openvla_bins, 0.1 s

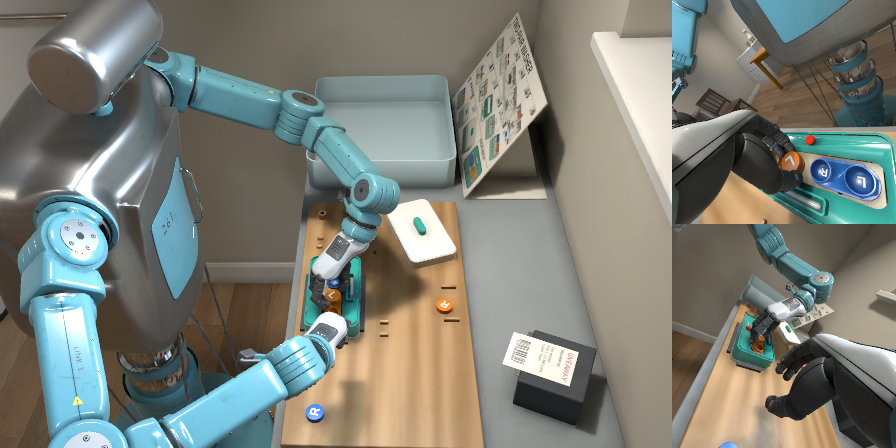R -13 218 1147, 6 54 84, 45 -76 46, 34, tips 15 22 124, 24 71 125, 6 71 125. L -7 133 1308, 4 73 68, 72 -49 49, 29, tips 15 -23 124, 25 -66 126, 6 -69 125. Base. Camera 1067, -5 -73 -68

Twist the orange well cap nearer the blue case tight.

128 128 128 128 128 128 89 128 128 128 128 128 128 128 128 128 128 128 128 128 128 128 27 130 115 124 127 134 127 127 134 126 128 128 128
